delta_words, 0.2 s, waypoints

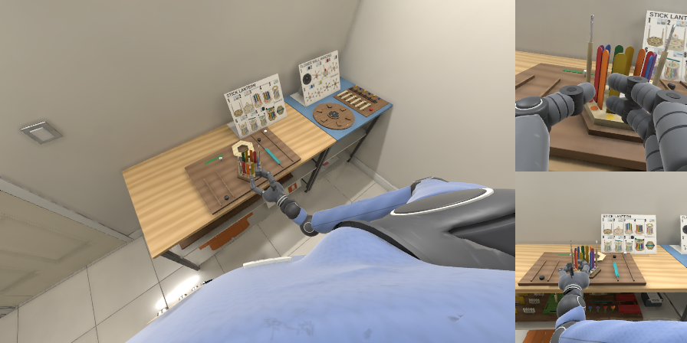R -15 788 516, -66 6 75, 75 -4 66, 13, tips 0 -19 176, 15 17 178, -15 17 178. Base. Head -20 55. Camera 898, 0 82 57, 100 0 0

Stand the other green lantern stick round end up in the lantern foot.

R left 24 up 11 near 24 tipnear 1 ccw 15 tipright 6 open 1t500499500i500500500m500500500 B500500500 E501500
